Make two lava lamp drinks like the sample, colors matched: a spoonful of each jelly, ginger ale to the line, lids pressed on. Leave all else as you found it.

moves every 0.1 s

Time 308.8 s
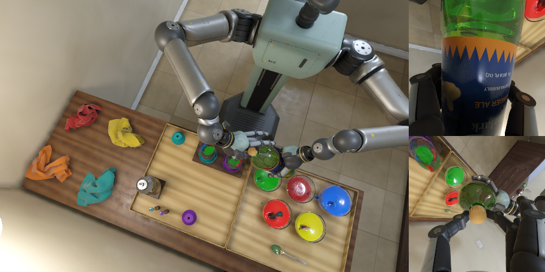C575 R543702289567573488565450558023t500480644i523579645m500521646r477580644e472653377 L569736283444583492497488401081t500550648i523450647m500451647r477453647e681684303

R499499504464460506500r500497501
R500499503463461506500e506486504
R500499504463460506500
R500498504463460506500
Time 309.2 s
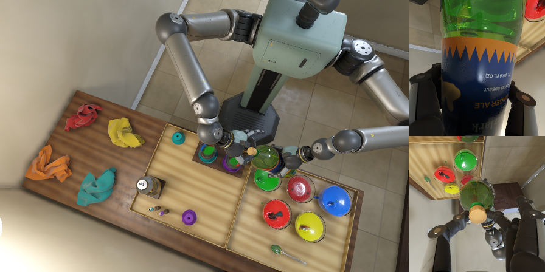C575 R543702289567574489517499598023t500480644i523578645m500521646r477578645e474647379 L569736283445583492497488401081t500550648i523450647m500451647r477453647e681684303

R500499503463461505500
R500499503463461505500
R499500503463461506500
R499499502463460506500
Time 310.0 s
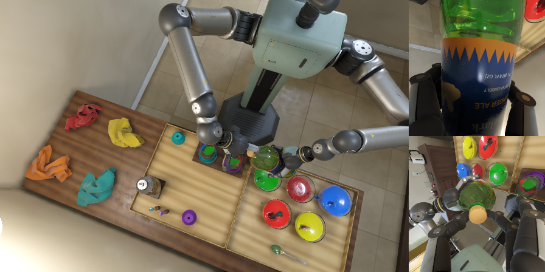C575 R542702289567574488427568509023t500481644i523578645m500521646r477578645e477641381 L569736283445583492498489401081t500550648i523450647m500451647r477453647e681684303

R498497503478477503500
R498496503492491501500
R498495503 L502493503500500499500
R498496503
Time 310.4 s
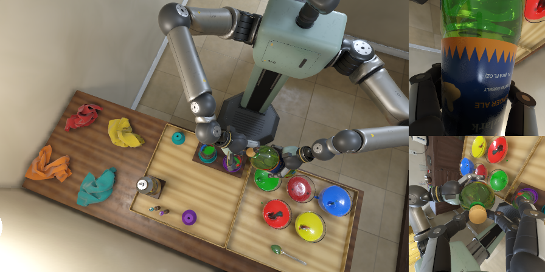C575 R541701289567573489426566490023t500481644i523578645m500521646r477578645e477641382 L569736283445583492498489401081t500550648i523450647m500451647r477453647e681684303

R498497503
hold
L501493502
hold
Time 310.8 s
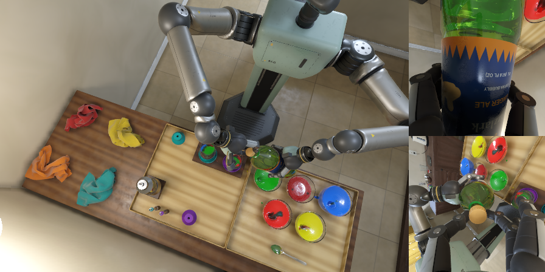C575 R541701289567573489426566490023t500481644i523578645m500521646r477578645e477641382 L569736283445583492498489401081t500550648i523450647m500451647r477453647e681684303

R500498503
R496494503
R491490504500501500500
R483487507502503499500
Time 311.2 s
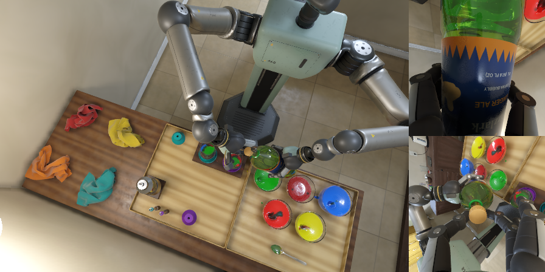C575 R539699290567573488426566490023t500481644i523578645m500521646r477578645e477640383 L569736283444583492498489401081t500550648i523450647m500451647r477453647e681684303

R476488511504507497500
R471501517510516494500e474518518
R468516523517525490500e463532524 L500494504
R464525527520530488500e461538532 L497495507502500499500
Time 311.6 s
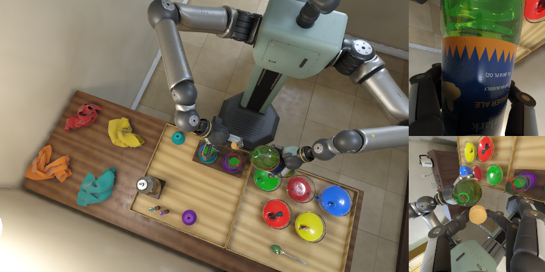C575 R526701297571568481436573524023t500481644i523578645m500521646r477578645e466647392 L569736284444583492498489401081t500550648i523450647m500451647r477453647e681684303

R464528528521532488500 L494497511505501499500
R466529528521532488500 L489499517510501499500
R467529528522533487500 L486502523513501500500
R467529528522533487500e480543541 L484503526514501501500
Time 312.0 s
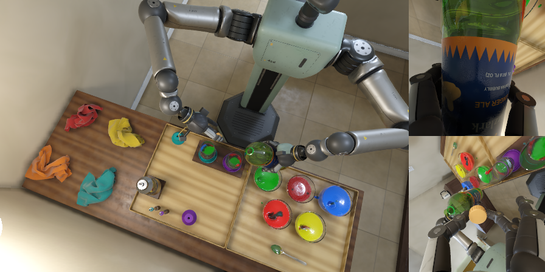C575 R511714308571562466474567569023t500481644i523578645m500521646r477578645e453664412 L563739291444582506496505400081t500550648i523450647m500451647r477453647e677686301

R467529528522533488500e486539541 L484504526515502501500
R467529527522532488500 L483503525515502500500
R468527526521532488500 L484503525515501500500
R468528527521532488500 L485504524515501501500
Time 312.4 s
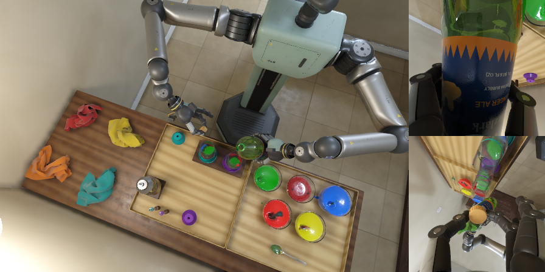C575 R496727319563561452525542587023t500481644i523578645m500521646r477578645e449681431 L555743302443578526494527404081t500550648i523450647m500452647r477453647e671692299

R469527527521532488500 L485505525514502501500
R469528526522532488500 L484504525514502501500
R471526524520530488500 L484504525515502500500
R477521520516524491500 L484505525515501500500
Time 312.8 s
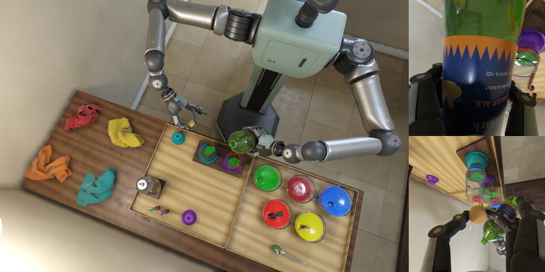C575 R482739330551566445569508572023t500481644i523578645m500521646r477578645e452693446 L547747314442569544491548413081t500550647i523450647m500452647r477453647e664699297

R485513514511516494500 L484505525514501501500e481516497
R494505507506508497500 L485504524514501501500e483516499
L485505524515502501500e481518500
L484505525515502501500e480519501
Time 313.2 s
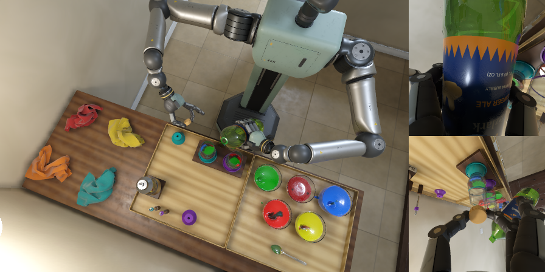C575 R479742332548568445576499565023t500481644i523578645m500521646r477578645e453695449 L539751325442556560488566426081t500551647i523451647m500452647r477454647e657708298

R502499501500500501500 L484506526514501500500e480520502
L485507525513501500500e481520503
L487511522512501500500e482519504
L492518514508501500500t500459491i500530495m500531495r500530495e486516504
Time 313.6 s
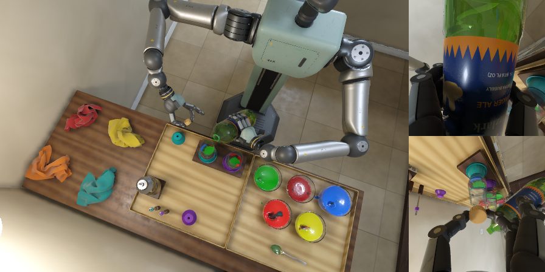C575 R479742332547568444576500565023t500481644i523578645m500521646r477578645e453695449 L532757335443543570486579441082t500552647i523451647m500453647r477454647e650719300

L498525507504501500500e490513504
L502522502e493509503
L503513501t500457492i500529495m500530494r500529494e495504501
L503505501t500455492i500529495m500530494r500529495e497499500
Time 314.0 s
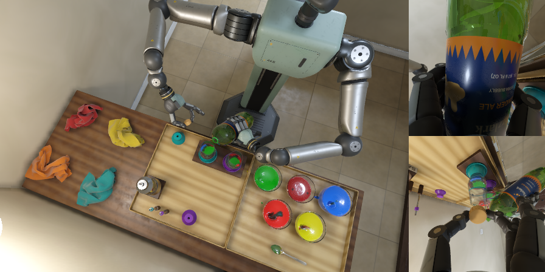C575 R479742332547568445576500565023t500481644i523578645m500521646r477578645e453695449 L532767336443540572485581443079t500554644i523456647m500457647r477459646e648724302

Le497497499
Lt500454492i500529494r500529494
L502495501498500498500
hold
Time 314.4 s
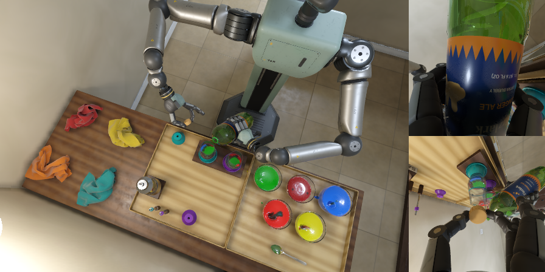C575 R479742332548568445576500565023t500481644i523578645m500521646r477578645e453695449 L531767336443541571485580442079t500555644i523457647m500458647r477460647e647724302

Li500529494m500530493r500529494
hold
hold
R503498501 L504494500
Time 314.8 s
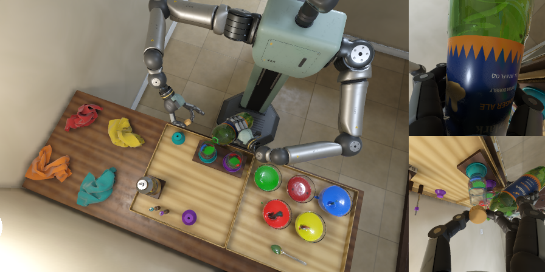C575 R479742332548568445576500565023t500481644i523578645m500521646r477578645e453695449 L531767336443541571486580442079t500555643i523457647m500459647r477460647e647724302

R503497501 L505494500
R503497501
L503495500
hold
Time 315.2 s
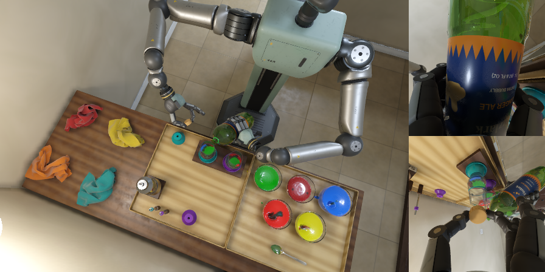C575 R480742332547568445576500565023t500481644i523578645m500521646r477578645e453694449 L532767336443541571486580442079t500555643i523457647m500459647r477460647e648724302

Rt500535480m500446459
hold
hold
hold
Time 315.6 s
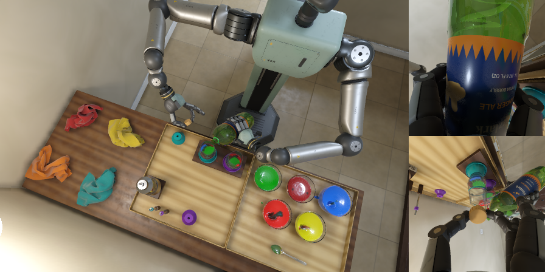C575 R480742332548568445576500565023t500481644i523578645m500521646r477578645e452694449 L532767336443541571485580442079t500555643i523457647m500459647r477460647e648724302

hold
hold
hold
L503494501500500498500
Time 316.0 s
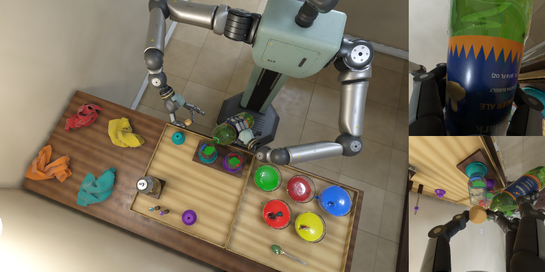C575 R480742332548568445576500565023t500481644i523578645m500521646r477578645e452694449 L532767336443541571486580442079t500555643i523457647m500459647r477460647e648724302

L503494502501500496500
L503492503503500495500
L504491503504500494500
L504491504504500493500
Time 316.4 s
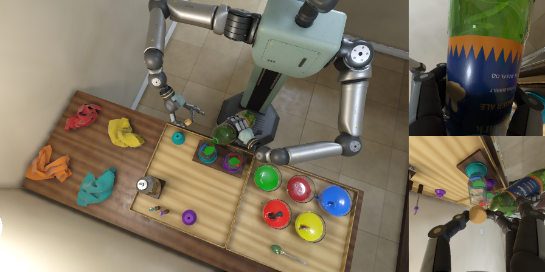C575 R480742332548568445576500565023t500481644i523578645m500521646r477578645e453694449 L533766337446541573491584447079t500555643i523458647m500459647r477461647e647724301

L504491504504501493500
L504491504504501493500
L503491504504500493500
L503491504504500493500
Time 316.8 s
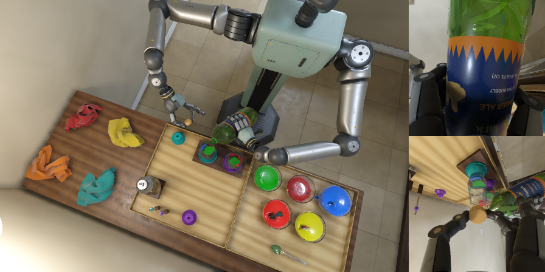C575 R480742332548568445576500565023t500481644i523578645m500521646r477578645e453694449 L533764338450540577499588453079t500556643i523458647m500459647r477461647e645723301

L503490503504501493500
L503491502503501494500
L503492501502500496500
L503492501502499496500
